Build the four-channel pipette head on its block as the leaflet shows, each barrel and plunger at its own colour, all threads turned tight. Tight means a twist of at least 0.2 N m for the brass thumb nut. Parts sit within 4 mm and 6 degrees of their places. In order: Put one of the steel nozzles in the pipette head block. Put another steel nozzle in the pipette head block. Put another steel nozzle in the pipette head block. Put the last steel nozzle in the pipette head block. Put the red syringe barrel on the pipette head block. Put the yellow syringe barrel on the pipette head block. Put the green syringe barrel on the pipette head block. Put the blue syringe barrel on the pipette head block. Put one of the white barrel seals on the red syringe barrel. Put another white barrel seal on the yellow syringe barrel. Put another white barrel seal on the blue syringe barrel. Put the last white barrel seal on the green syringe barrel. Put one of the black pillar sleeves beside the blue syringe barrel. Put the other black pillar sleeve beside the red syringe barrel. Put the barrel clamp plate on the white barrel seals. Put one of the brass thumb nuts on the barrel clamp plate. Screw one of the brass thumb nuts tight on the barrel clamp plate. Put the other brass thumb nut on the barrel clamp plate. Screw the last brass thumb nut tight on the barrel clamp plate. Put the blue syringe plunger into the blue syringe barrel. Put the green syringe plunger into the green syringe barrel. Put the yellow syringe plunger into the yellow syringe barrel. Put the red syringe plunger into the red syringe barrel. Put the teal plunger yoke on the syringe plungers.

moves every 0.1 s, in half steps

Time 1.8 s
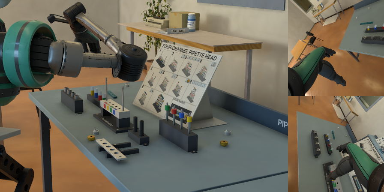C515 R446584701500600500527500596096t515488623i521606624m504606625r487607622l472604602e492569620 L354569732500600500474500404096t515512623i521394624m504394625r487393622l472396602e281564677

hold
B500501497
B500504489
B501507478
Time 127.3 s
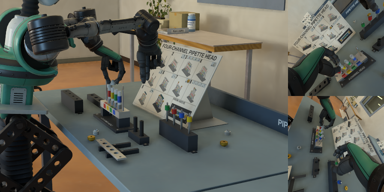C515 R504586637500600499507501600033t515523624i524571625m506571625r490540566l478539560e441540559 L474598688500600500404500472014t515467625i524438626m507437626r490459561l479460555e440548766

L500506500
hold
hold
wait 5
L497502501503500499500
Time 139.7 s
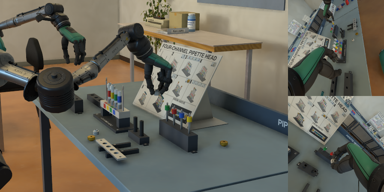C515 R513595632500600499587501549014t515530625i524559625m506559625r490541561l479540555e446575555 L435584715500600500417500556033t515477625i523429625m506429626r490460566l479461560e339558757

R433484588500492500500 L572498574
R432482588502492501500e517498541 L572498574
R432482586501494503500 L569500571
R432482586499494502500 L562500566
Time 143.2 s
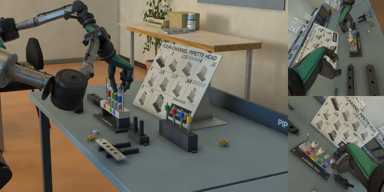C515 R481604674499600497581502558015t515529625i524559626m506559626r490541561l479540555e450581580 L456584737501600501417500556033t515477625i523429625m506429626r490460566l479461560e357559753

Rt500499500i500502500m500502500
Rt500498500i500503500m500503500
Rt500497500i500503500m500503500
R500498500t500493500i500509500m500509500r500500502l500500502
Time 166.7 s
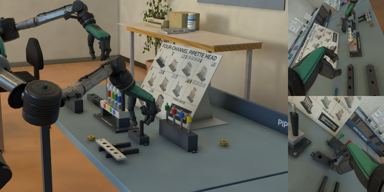C515 R501622630500600499590501545025t515527625i524567626m507567625r491541566l479539559e438582545 L456584737501600501417500556033t515477625i523429625m506429626r490460566l479461560e357559753

Rt500506500i500493500m500495500
Rt500505500i500493500m500494500
Rt500505500i500494500m500494500
Rt500505500i500493500m500494500
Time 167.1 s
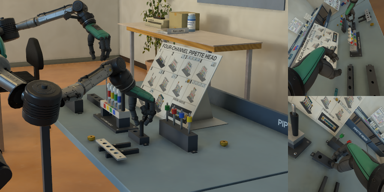C515 R501622630500600499590500545009t515534625i524558626m507560626r491541566l479539559e438582545 L456584737501600501417500556033t515477625i523429625m506429626r490460566l479461560e357559753

Rt500506499i500493499m500494499
Rt500504499i500497499m500498499
Ri499499499r499500499l500500499
Rt501504498i499500499r499500498l500500498
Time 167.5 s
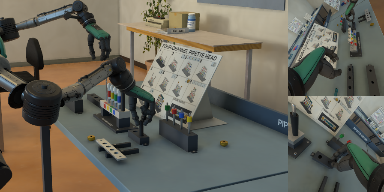C515 R501622630500600499590500545007t515535625i524555626m507559626r490541566l479539559e438582545 L456584737501600501417500556033t515477625i523429625m506429626r490460566l479461560e357559753

Rr500500497
hold
hold
R500478500
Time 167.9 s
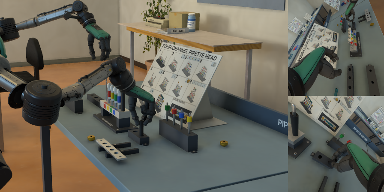C515 R501622630500600499590500545007t515535624i524556626m507559626r490541563l478539557e438582545 L456584737501600501417500556033t515477625i523429625m506429626r490460566l479461560e357559753

R497454501
R495432506
R486428516500496500500
R469430539500490500500
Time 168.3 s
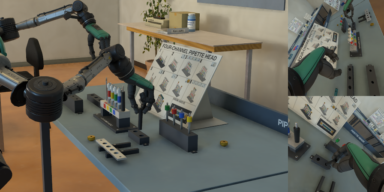C515 R500610632500600500589500545007t515535624i524556626m507559626r490541563l478539557e440579546 L456584737501600501417500556033t515477625i523429625m506429626r490460566l479461560e357559753

R455436561500484500500e525488536
R444440575500480500500
R439442580498478499500
R439444582500478500500
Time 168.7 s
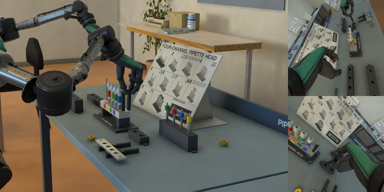C515 R489597646500600499583500557007t515535624i524556626m507559626r490541563l478539557e446577556 L456584737500600501417500556033t515477625i523429625m506429626r490460566l479461560e357559753

R439444582500478500500
R439444580499478502500
R439444580499478502500
R439444582500478500500
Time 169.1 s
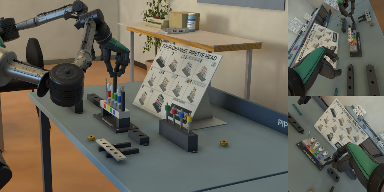C515 R476585663500600499573501569007t515535624i524556626m507559626r490541563l478539557e451575571 L456584737500600501417500556033t515477625i523429625m506429626r490460566l479461560e357559753

R440444583500478500500e517468578
R447448588500478500500
R458454593500478500500
R478470602500476500500
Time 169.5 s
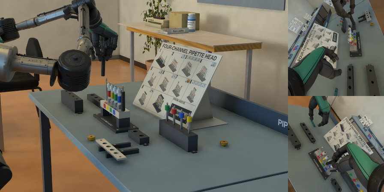C515 R465574682500600499561501580007t515535624i524556626m507559626r490541563l478539557e453568589 L456584737500600501417500556033t515477625i523429625m506429626r490460566l479461560e357559753

R498486607502478501500m499497499l501501499
R510508595503482499500
R513524572503488499500
R510532540503494499500
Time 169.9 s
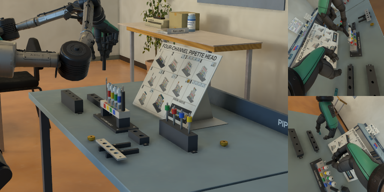C515 R465575701500600498549502587007t515535624i524556626m506558626r490541563l479540556e451565605 L456584737501600501417500556033t515477625i523429625m506429626r490460566l479461560e357559753

R505532513
R503520499
hold
R501500498
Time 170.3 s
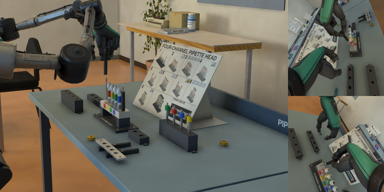C515 R466579703500600499549501587007t515535624i524556626m506558626r490541563l479540556e450567605 L456584737501600501417500556033t515477625i523429625m506429626r490460566l479461560e357559753

hold
hold
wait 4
R500502500501500498500
R500506500502500496500
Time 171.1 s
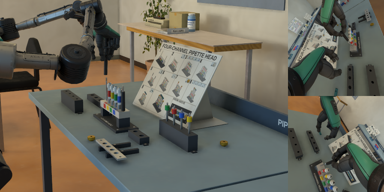C515 R466580703501600500549500587007t515535624i524556626m506558626r490541563l479540556e450567605 L456584737501600500417500556033t515477625i523429625m506429626r490460566l479461560e357559753

R500510500504500495500
R499512502
R499514502
R500512500
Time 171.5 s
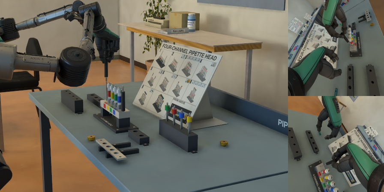C515 R466582703503600502548497587007t515535624i524556626m506558626r490541563l479540556e450569604 L456584737501600501417500556033t515477625i523429625m506429626r490460566l479461560e357559753

R501508498
hold
R500500500
hold
hold
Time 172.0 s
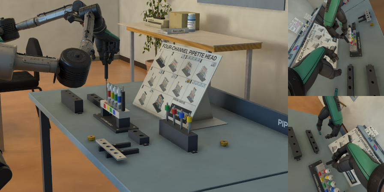C515 R466583703503600501549497587007t515535624i524556626m506558626r490541563l479540556e450570604 L456584737501600501417500556033t515477625i523429625m506429626r490460566l479461560e357559753

R500516500
R500536500
R501552498e500520487
R500556500
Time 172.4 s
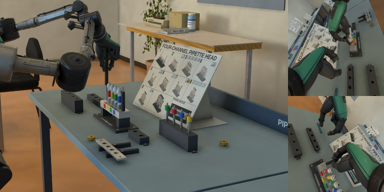C515 R466590703503600501549497587007t515535624i524556626m506558626r490541563l479540556e450573602 L456584737501600500417500556033t515477625i523429625m506429626r490460566l479461560e357559753

R498558499
R498556499
R500548500
R500536500
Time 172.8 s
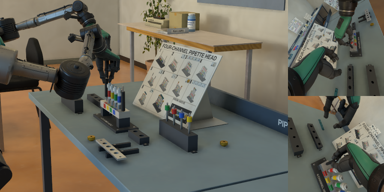C515 R466602703503600501548497587007t515535624i524556626m506558626r490541563l479540556e449578600 L456584737501600501417500556033t515477625i523429625m506429626r490460566l479461560e357559753

R500524500
R500516500t499503499i500498499m501499499
R500508500
hold
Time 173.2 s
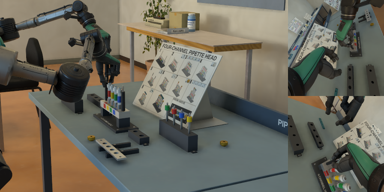C515 R466605703503600501548497587007t514534624i524555625m507558625r490541563l479540556e449580599 L456584737501600501417500556033t515477625i523429625m506429626r490460566l479461560e357559753

hold
hold
Rt500502500i500499500m500499500
Rt501500500i499500500m500499500
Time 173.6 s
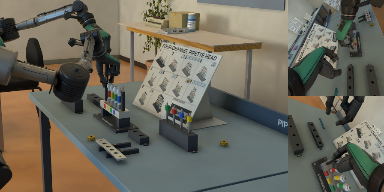C515 R466605703503600501548497587007t514534624i524555625m507559626r490541563l479540556e449580599 L456584737501600501417500556033t515477625i523429625m506429626r490460566l479461560e357559753

Rt500499500i500501500m500501500
Rt500498500i500502500m500502500
Rt500498500i500503500m500503500
Rt500497500i500503500m500503500
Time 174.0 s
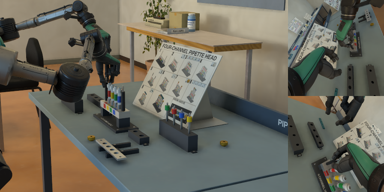C515 R466605703503600501548497587012t514532624i524558625m507561626r490541563l479540556e449580599 L456584737501600501417500556033t515477625i523429625m506429626r490460566l479461560e357559753

Rt500492500i500510500m500508500r500500501l500500501
Rt500487500i500515500m500513500r500500502l500500502
Rt501489500i500514500m500512500l500499502
Ri500509500r500500502
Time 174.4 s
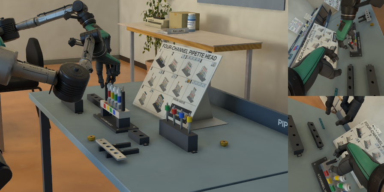C515 R466605703503600501548497587038t515520624i524573625m507574626r490541564l479540558e449580599 L456584737501600501417500556033t515477625i523429625m506429626r490460566l479461560e357559753

Rl500499501
Rm499501500
Rl500500501
hold
R500488500
R498466499
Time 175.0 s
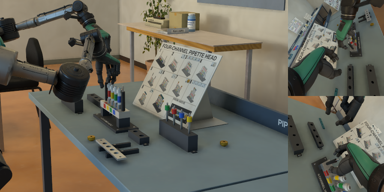C515 R466605703503600501548497587042t515518624i524575625m506576626r490541566l479539560e449580599 L456584737501600501417500556033t515477625i523429625m506429626r490460566l479461560e357559753

R498444495
R500430487500502500500
R503438464500506500500
R506462433500512500500
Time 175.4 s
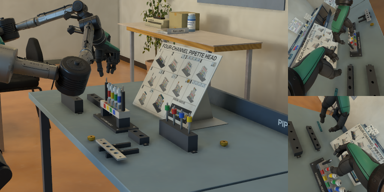C515 R467592700503600502550497586042t515518624i524575625m506576626r490541566l479539560e451575599 L455584737501600500417500556033t515477625i523429625m506429626r490460566l479461560e357559753

R510490406500516500500e510502421
R511512393499518502500
R511526389499518502500
R510530386498520504500
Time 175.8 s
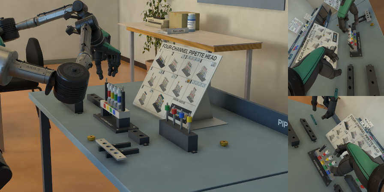C515 R469592682503600502559497581042t515518624i524575625m506576626r490541566l479539560e451578580 L456584737501600500417500556033t515477625i523429625m506429626r490460566l479461560e357559753

R512530387498520504500
R511530389499520502500
R511530389497520501500
R510530386497520501500e459486391
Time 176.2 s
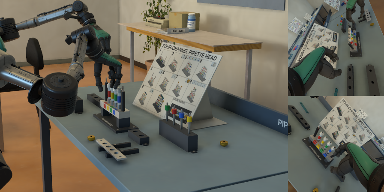C515 R471599656502600501571498570042t515518624i524575625m506576626r490541566l479539560e446580558 L456584737501600500417500556033t515477625i523429625m506429626r490460566l479461560e357559753

R512530387499520502500
R511530389498518504500
R511528389498518504500
R511528389499520502500
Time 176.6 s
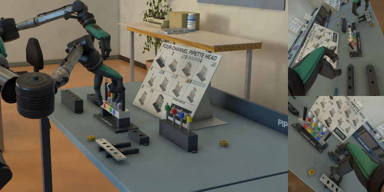C515 R474605632501600500580499560042t515518624i524575625m506576626r490541566l479539560e434573536 L456584737501600500417500556033t515477625i523429625m506429626r490460566l479461560e357559753

R511528389499520502500
R510530390499520502500
R510540401499518502500
R509558423500514500500
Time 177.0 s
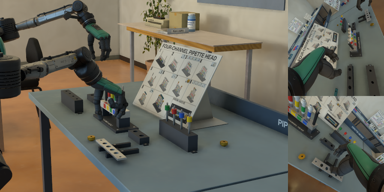C515 R476612610500600500588500548042t515518624i524575625m506576626r490541566l479539560e418557520 L455584737501600500417500556033t515477625i523429625m506429626r490460566l479461560e357559753

R506564448500510500500
R503556475
R501536492
R500516500
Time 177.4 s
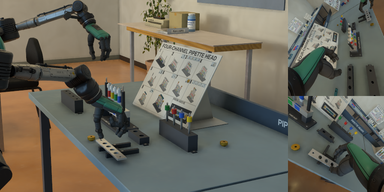C515 R477623603500600500590500544042t515518624i524575625m506576626r490541566l479539560e415554519 L456584737501600500417500556033t515477625i523429625m506429626r490460566l479461560e357559753

hold
hold
hold
hold
R502516501
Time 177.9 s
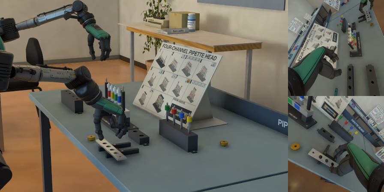C515 R477624603500600500590500544042t515518624i524575625m506576626r490541566l479539560e415554519 L456584737501600501417500556033t515477625i523429625m506429626r490460566l479461560e357559753

R501532503
R499540502
R499538502
R500530500
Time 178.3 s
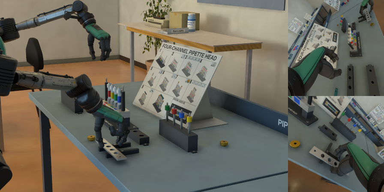C515 R477630603500600500590500544042t515518624i524575625m506576626r490541566l479539560e417557520 L456584737501600501417500556033t515477625i523429625m506429626r490460566l479461560e357559753

R500520500
hold
R500502500
hold
hold
